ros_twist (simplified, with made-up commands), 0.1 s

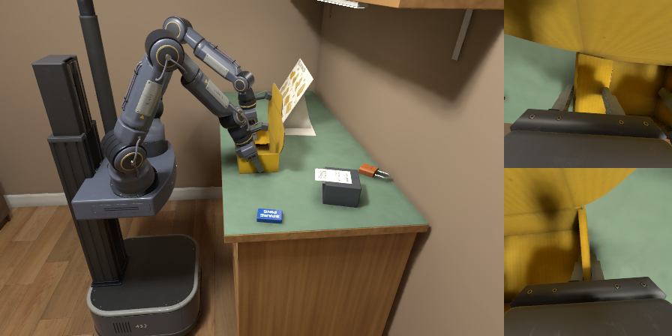R 505 -111 22, 45 0 -89, 1 -100 0, 9. L 503 89 68, 19 0 -98, 2 -100 0, 55. Base. Camera 356 -1160 626, 10 86 -50, 99 -10 2

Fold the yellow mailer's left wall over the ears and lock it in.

right_twist: {linear: {x: 0.000, y: 0.000, z: 0.000}, angular: {x: 0.00, y: 0.00, z: 0.00}}
right_gripper: {position: 0.007}
left_twist: {linear: {x: -0.004, y: 0.001, z: -0.050}, angular: {x: -0.01, y: -0.34, z: 0.00}}
left_gripper: {position: 0.044}
cmd_vel: {linear: {x: 0.000, y: 0.000}, angular: {z: 0.00}}
